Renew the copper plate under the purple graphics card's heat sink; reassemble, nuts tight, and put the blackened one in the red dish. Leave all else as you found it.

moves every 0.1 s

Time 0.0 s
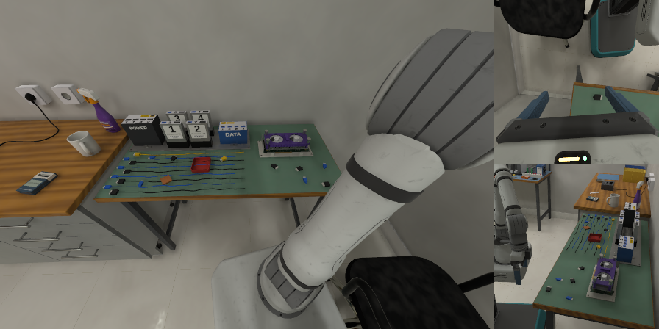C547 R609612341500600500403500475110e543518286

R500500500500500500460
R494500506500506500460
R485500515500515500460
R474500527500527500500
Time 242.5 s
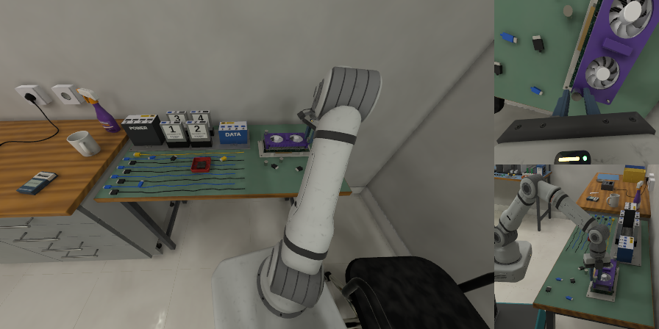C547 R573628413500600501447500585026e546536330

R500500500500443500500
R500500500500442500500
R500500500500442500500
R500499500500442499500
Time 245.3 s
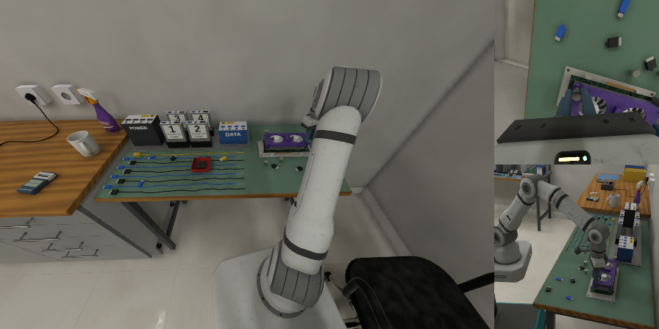C547 R573628413500600501405500469017e546536330

R500499500500558500500
R500499500500558500500
R500499500501558500500
R500499500501558500500
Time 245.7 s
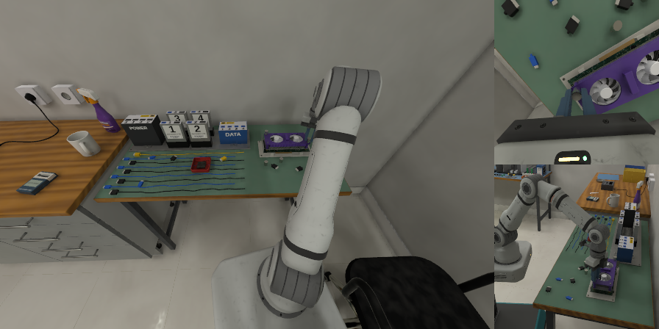C547 R573628413500600501413500549017e546536330

R500499500501558501500
R500499500500558501500
R500499500500558501500
R500499500501557500500
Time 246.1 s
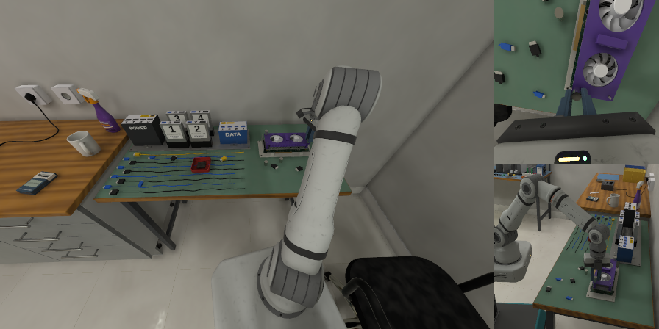C547 R573628413500600500477500597017e546536330

R500499500501557500500
R500499500501558500500
R500499500501558500500
R500499500501558500500
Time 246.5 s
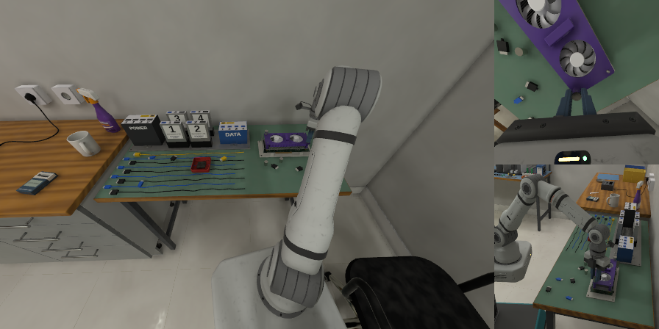C547 R573628413500600500555500583017e546536330

R500499500501558500500
R500499500501558500500
R500499500501557500500
R500499500501551500500
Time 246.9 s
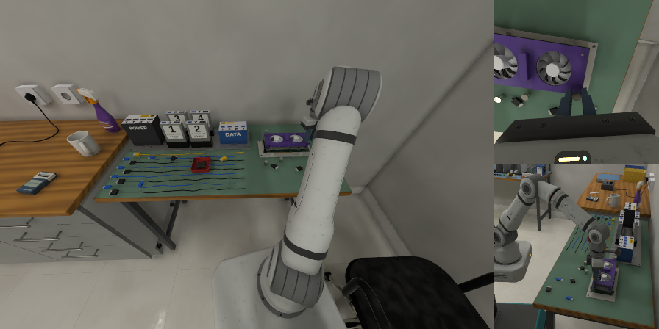C547 R573628413500600500598500517017e546536330

R500499500501543500500
R500499500500526500500
R500499500500510500500
hold
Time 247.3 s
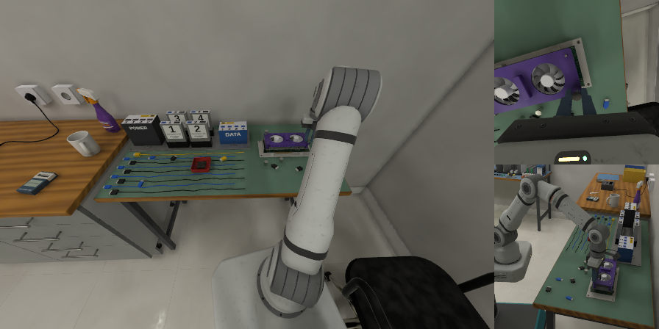C547 R573628413500600501599500486017e546536330

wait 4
R500498500
hold
hold
R500498500500499500510
R500498500500496500509
R500498500500482500500
R500500500500466500500
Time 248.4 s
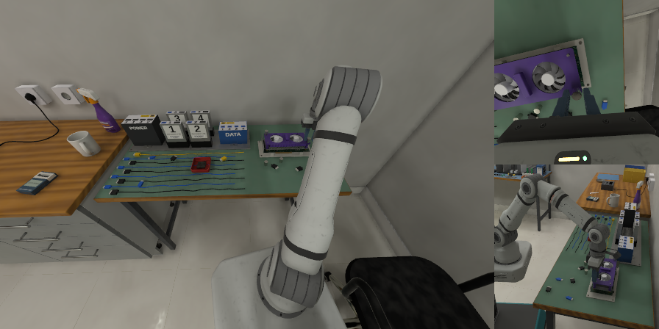C547 R573627413500600501600500497026e546536330

R500501500500453500500
R500500499500447500500
R500500499500443500500
R500500500500442500500
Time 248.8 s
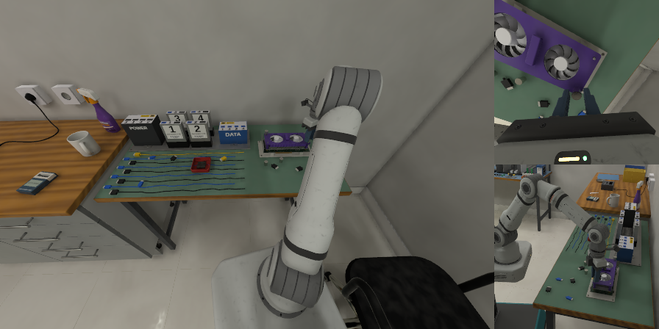C547 R573627413500600501577499564026e546536330

R500500500500442500500
R500500500500443500500
R500499500500443499500
R500500500500442499500
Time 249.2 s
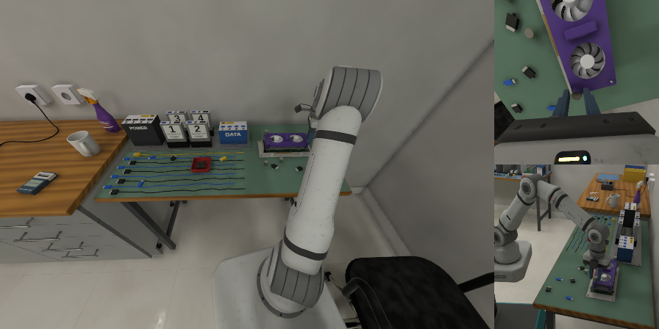C547 R573627413500600501506499600026e546536330

R500500500500442500500
R500500499499442500500
R500500500500442500500
R500499500500442500500
